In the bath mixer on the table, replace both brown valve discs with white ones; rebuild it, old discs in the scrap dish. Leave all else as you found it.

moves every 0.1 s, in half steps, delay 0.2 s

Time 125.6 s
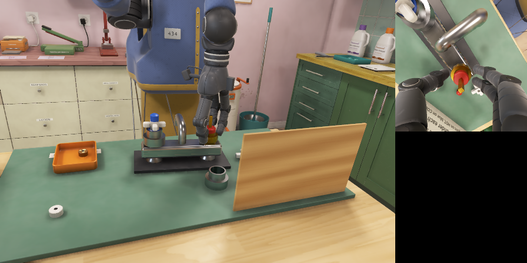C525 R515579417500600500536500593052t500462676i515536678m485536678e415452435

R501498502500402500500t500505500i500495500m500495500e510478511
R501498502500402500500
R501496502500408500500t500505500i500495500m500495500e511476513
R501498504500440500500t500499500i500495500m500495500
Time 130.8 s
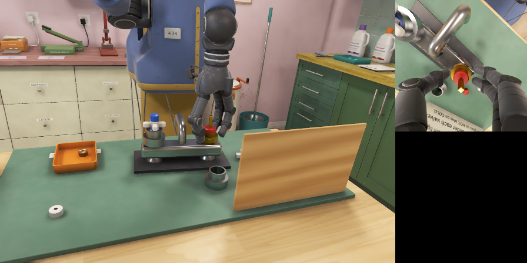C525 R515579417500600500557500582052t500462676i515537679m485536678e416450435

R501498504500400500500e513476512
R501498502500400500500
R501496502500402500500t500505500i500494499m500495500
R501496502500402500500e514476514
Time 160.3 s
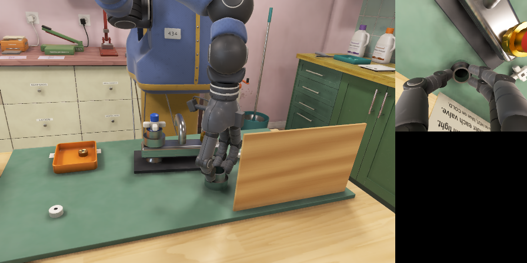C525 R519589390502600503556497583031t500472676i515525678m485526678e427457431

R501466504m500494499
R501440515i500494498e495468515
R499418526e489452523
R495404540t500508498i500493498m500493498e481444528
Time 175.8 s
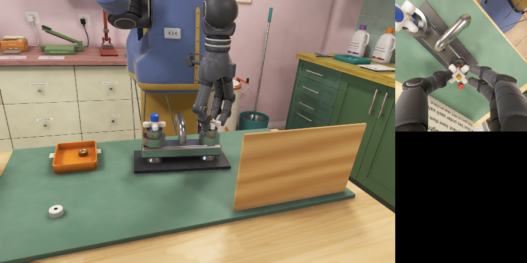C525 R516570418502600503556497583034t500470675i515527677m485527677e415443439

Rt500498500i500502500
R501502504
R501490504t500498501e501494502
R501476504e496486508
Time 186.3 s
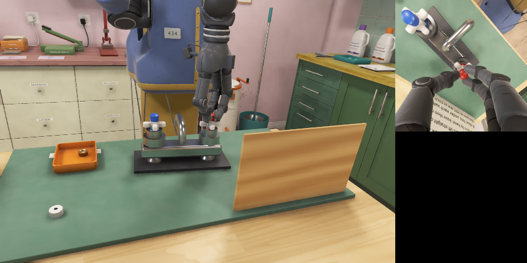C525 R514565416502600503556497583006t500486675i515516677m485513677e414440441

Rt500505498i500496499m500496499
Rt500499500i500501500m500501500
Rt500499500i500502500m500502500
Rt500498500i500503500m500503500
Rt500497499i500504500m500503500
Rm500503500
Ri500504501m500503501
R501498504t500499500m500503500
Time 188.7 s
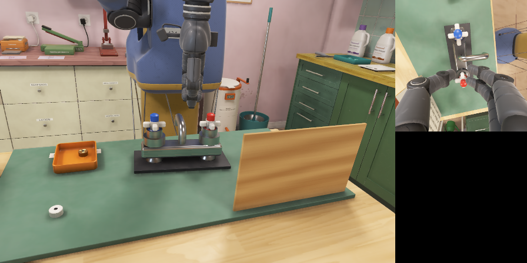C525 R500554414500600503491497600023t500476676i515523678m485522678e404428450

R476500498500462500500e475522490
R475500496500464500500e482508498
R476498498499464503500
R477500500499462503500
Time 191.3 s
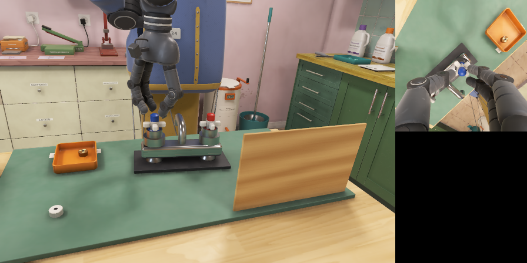C525 R480562410498600502417497556023t500476676i515523678m485522678e387439448

hold
R501498502
Rt500504500i500495500m500495500
hold
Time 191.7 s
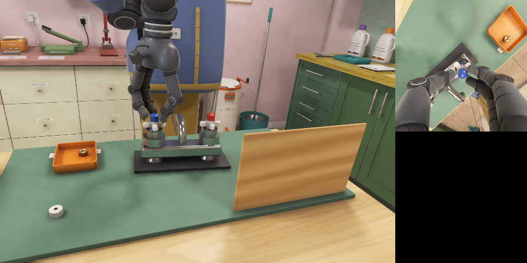C525 R480564410497600502417497556023t500476676i515523678m485522678e387440447

Rt500504500i500495500m500495500
Rt500504500i500495500m500495500
Rt500504500i500495500m500495500
Rt500501500i500495500m500499500
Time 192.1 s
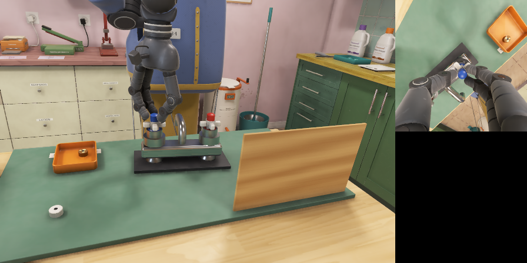C525 R480564410498600502417497556015t500480676i515518678m485518678e387440447

Ri500499500m500498499
Rt500511495i500492496m500490496
Rt500522490i500484493m500482493
hold
R501494504
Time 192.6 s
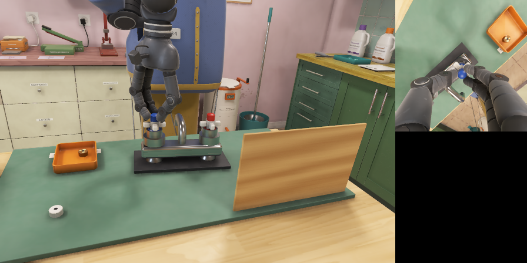C525 R480564410498600502417497556010t500482676i515514678m485515678e387440447

R501490504
R501486502t500521490i500485493m500483492
R501482502t500524488i500482492m500481491
R501486504
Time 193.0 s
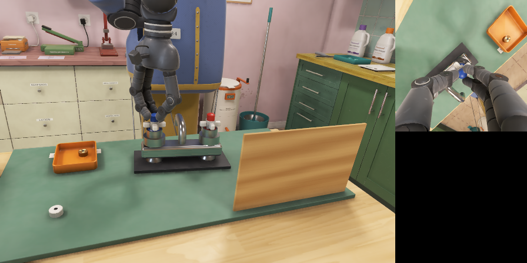C525 R480564410498600502417497556007t500484676i515513677m485514678e387440447

hold
R503498501
hold
Rt500525487i500481491m500480490
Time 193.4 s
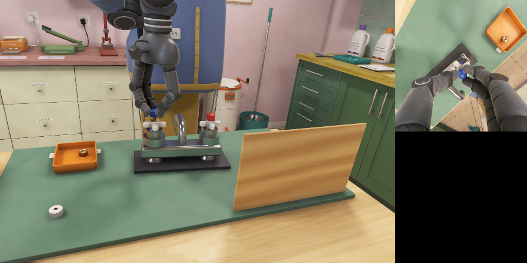C525 R480562410498600502417497556006t500485675i515513677m485513678e387439448

R501498504t500520490i500485493m500483492
R501502504t500515494i500489496m500488495
R501506504t500511496i500492497m500490497
R503506501t500509497i500494498m500492497
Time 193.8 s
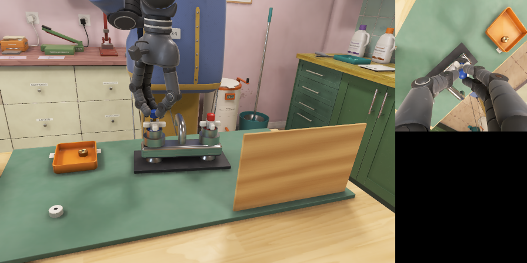C525 R480562410498600502417497556006t500484675i515513677m485514678e387439448

R503504501t500505498i500497498m500496498
Rt500501500i500499500m500499500
Rt500499500i500501500m500501500
Rt500498500i500502500m500502500
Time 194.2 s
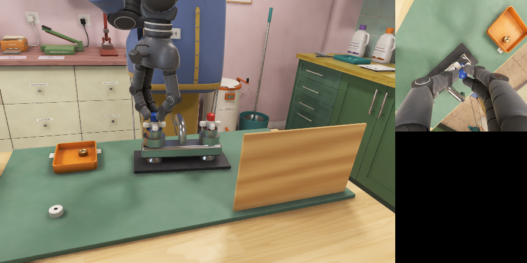C525 R480564410497600502417497556009t500483676i515515678m485515678e387440447

Rt500497499i500503499m500503499
Rt500492500i500509500m500509500
Ri500511500m500510500
Rm500508500
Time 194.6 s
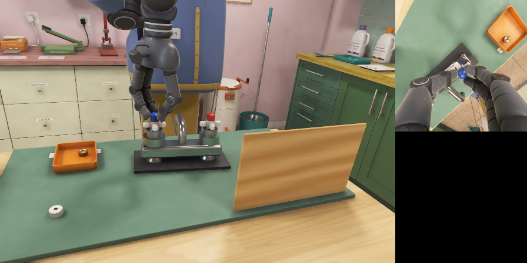C525 R480564410498600502417497556014t500480676i515517677m485517678e387440447

Ri500503500m500503500
hold
Rt500505500i500496500m500495500
hold
Rt500505500i500496501m500495500
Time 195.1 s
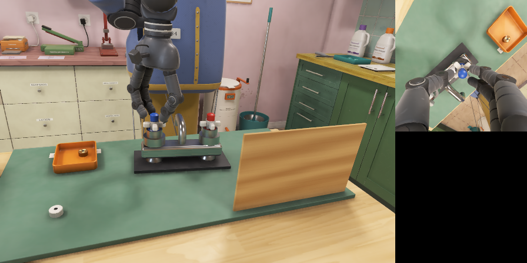C525 R480564410498600502417497556029t500474676i515526678m485526678e387440447

Rt500505500i500496500m500495500
Rt500505500i500496500m500495500
Rt500505500i500495500m500495500
Rt500505500i500495500m500495500
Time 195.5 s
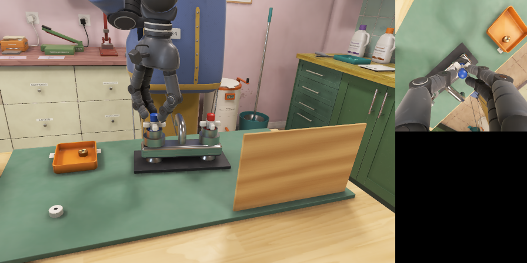C525 R480564410498600502417497556018t500480676i515521678m485520678e387440447

Rt500499500i500495500m500499500
Ri500495500
Rt500504498i500499499m500497499
Rt500507498
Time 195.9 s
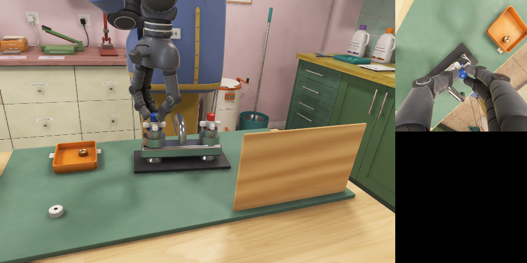C525 R480564410498600502417497556012t500482677i515516678m485517679e387440447

hold
R501492504t500504499i500498499
R501484504m500497499
R501474504
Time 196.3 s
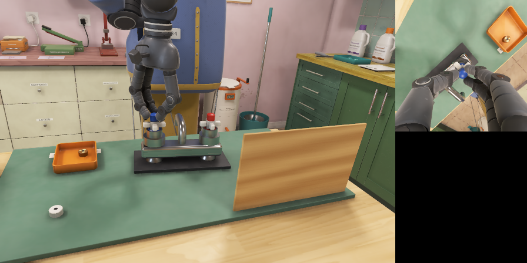C525 R480564410498600502417497556010t500484676i515517678m485517678e387440447

R501466502
R499466496
R492474490e493490509
R481494477500500500500e489500504
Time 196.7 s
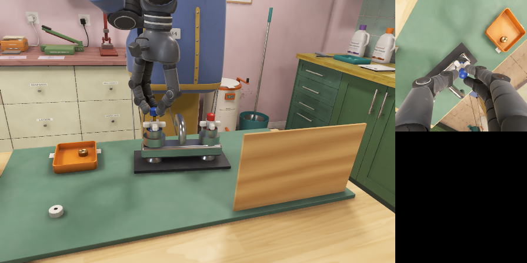C525 R480558410498600502417497556010t500484677i515517678m485517678e386438449

R469518462m500496499e483518494
R461544450497500499500e477534485
R457562446e478544480
R457574447e478556476
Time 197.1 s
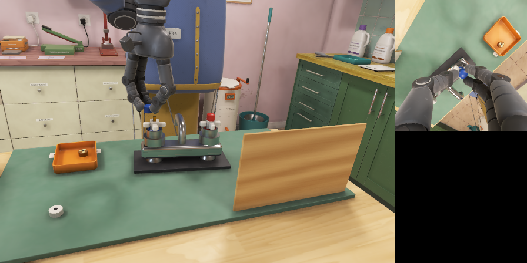C525 R476558405498600502417497556010t500484677i515517678m485517679e384438450

R462580454497500499500t500504498i500497499m500496498e469580469
R469586462e471582468
R475588471497500499500
R485578482e487566475
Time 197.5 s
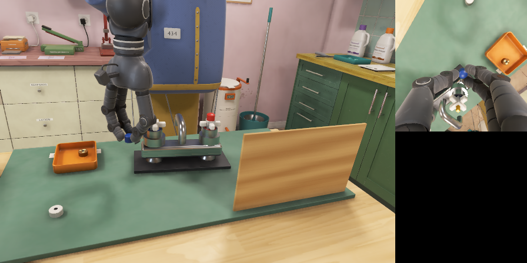C525 R467574393499600501417499556010t500484677i515517678m485516679e380450445

R495560493e484566478
R500542500e486556484
R501526502
R501512504
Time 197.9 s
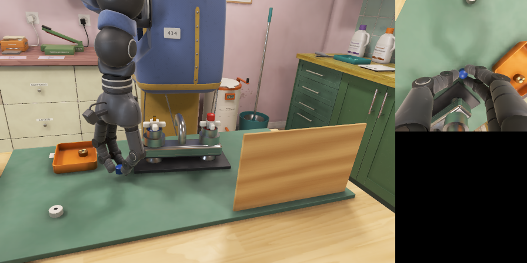C525 R463591388500600501417499556010t500484676i515517678m485516678e377464439

hold
R501498504
hold
hold
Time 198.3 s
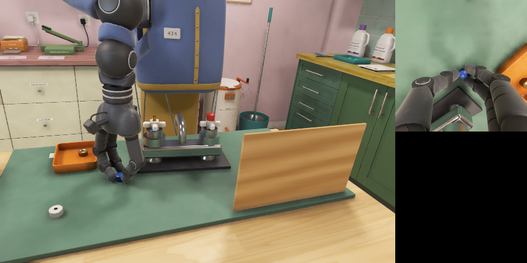C525 R463595388500600500417500556010t500484676i515517678m485516678e376468438

Rt500507498i500495499m500494498
R501498502499500498500t500506499i500496499m500495499
Rt500502500i500499500m500498500
R501498502499500496500t500499500i500501500m500501500
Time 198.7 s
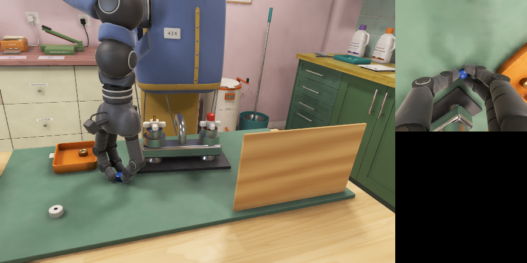C525 R463595388500600500417500556009t500484676i515516678m485516678e376468438

Rt500497500i500503500m500502500
R501500504t500496500i500504500m500504500
Rt500496499i500505500m500505500
Rt500491500i500510500m500509500
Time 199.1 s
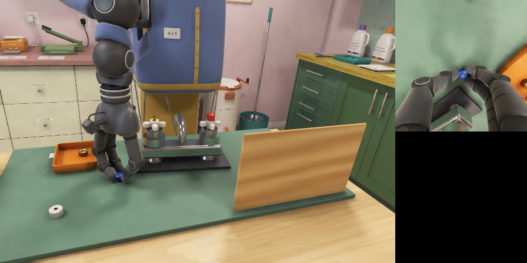C525 R463595388502600499417502556013t500482677i515518678m485518678e374468439

Rt500491500i500507500m500509500
Rt500494500i500504500m500508500
R501486502m500505500
R503468503t500496500i500504500m500505500
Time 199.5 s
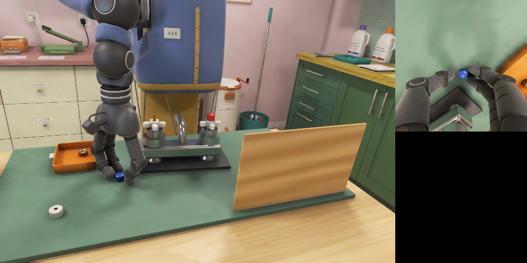C525 R463595388502600499417502556031t500473677i515526678m485526678e374468439

R507446508t500494500i500506500m500504500
R511428517499500503500
R520414531e509456514
R530404542501500504500e516446515
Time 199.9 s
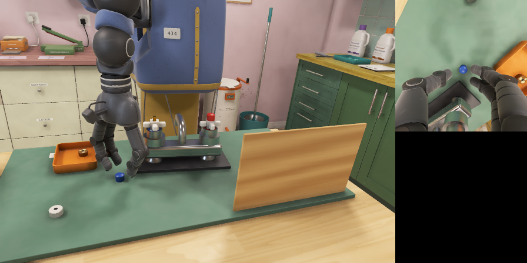C525 R464585389501600499417502556043t500467677i515531678m485532678e373464441

R536404551503500503500e523446515
R540410556504500505500
R541422560e532440518
R541434560503500503500e536432523
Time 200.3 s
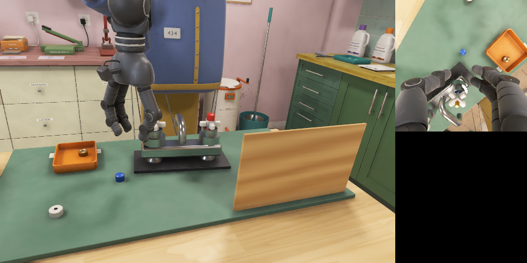C525 R471566399499600500417499556044t500466677i515532678m485533678e377452445

R534462552503500503500e531454514
R527490539
R515514522
R508522510
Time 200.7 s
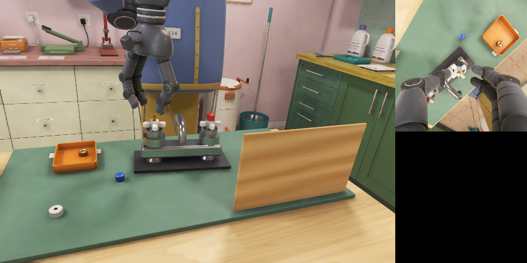C525 R477557409497600501417497556044t500466677i515532678m485533678e382442449

R502516506
R502504506
hold
hold
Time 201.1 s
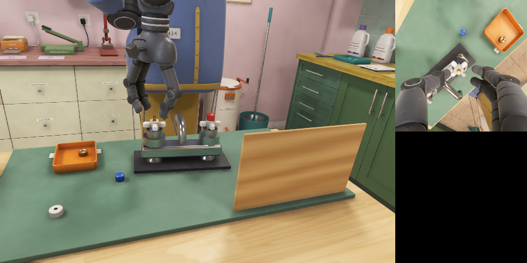C525 R478561411497600501417497556044t500466677i515532678m485533678e383443447

hold
hold
R503508501
R503516503
R503528503
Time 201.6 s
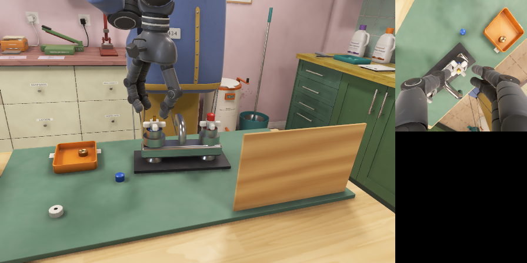C525 R479561411497600501417497556044t500466677i515532678m485533678e383443447

R501532504
R501528504
R501518502
R501508502500500500500
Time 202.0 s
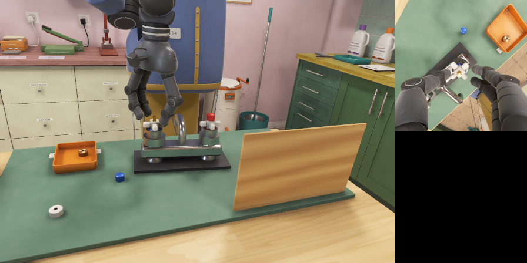C525 R479568411497600502417497556044t500466677i515532678m485533678e384447444

hold
hold
Rt500504500i500496500m500496500
Rt500505500m500495500
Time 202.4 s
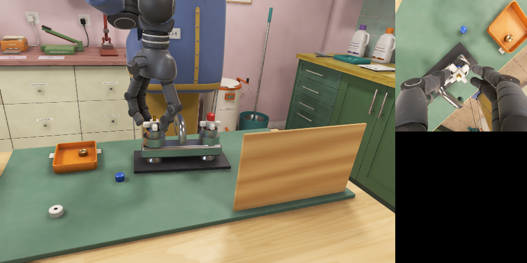C525 R479570411497600502417497556044t500466677i515532678m485533678e384448444

Rt500505500i500496500m500495500
Rt500500499i500496500m500495500
Rt500499500i500495500m500500499
Rt500512497i500493498m500492498
Rt500524492i500486495m500484495
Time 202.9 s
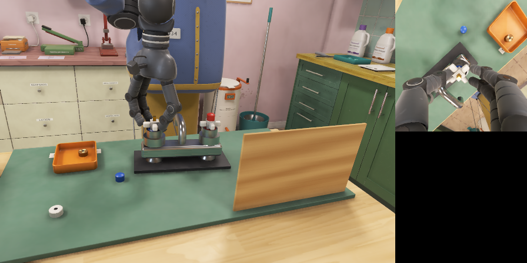C525 R479570411497600502417497556037t500468676i515528678m485528678e384448444

Rt500532487i500479492m500477492
R503494503i500478492
R501484504i500477492m500476492
R501470504t500527489i500479493m500478493e501484508
R501454504t500530488i500477492m500476492
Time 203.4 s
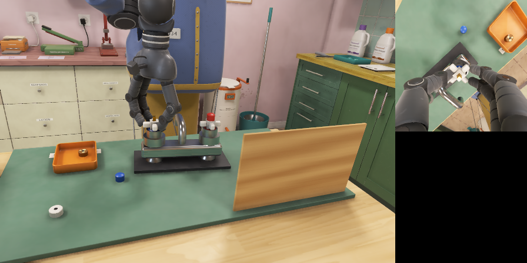C525 R479570411497600502417497556032t500472676i515527678m485527678e384448444

R503444501
R504430499
R505426492t500530487
R507448478
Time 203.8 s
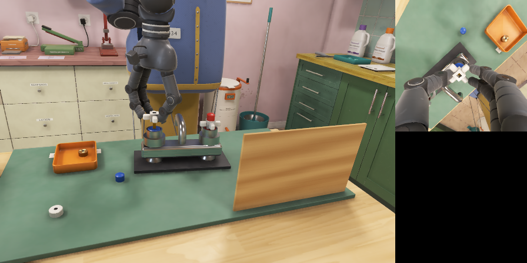C525 R479563411497600502417497556032t500472676i515527678m485527678e383444446

R509490465e523498494
R513526448t500525490i500481493m500480493
R517550436t500521493i500484495m500483495
R517568434t500522491i500483494m500482494
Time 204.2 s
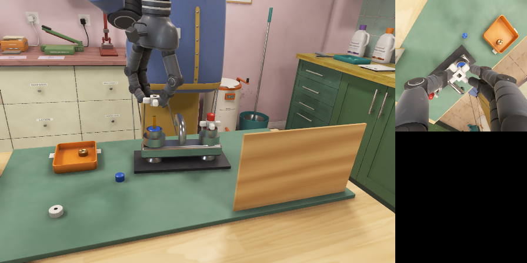C525 R480554405497600502417497556032t500472676i515527678m485527678e388441447

R516576439t500525490i500481493m500479493
R514582444t500528488i500478492m500477492e538550463
R513588448t500530487i500477492m500476491
R513590453
